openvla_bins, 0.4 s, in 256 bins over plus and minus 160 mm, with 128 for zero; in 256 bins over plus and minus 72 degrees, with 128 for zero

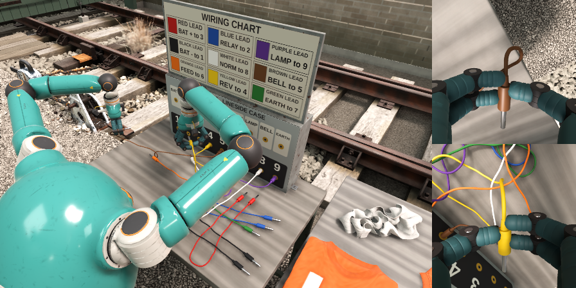R -88 12 1094, -1 79 61, -95 18 -25, 4, tips 0 -11 128, 12 9 130, -12 12 130. L -424 -53 1307, -2 79 61, -31 -58 75, 4, tips 0 12 128, 12 -7 129, -12 -11 131. Base. Camera 1705, 1 -79 -62

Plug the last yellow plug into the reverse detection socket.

181 109 118 128 165 157 0 128 128 128 128 128 128 128 128 128 128 128 128 128 128 128 0 128 128 128 128 128 128 128 128 128 128 128 128
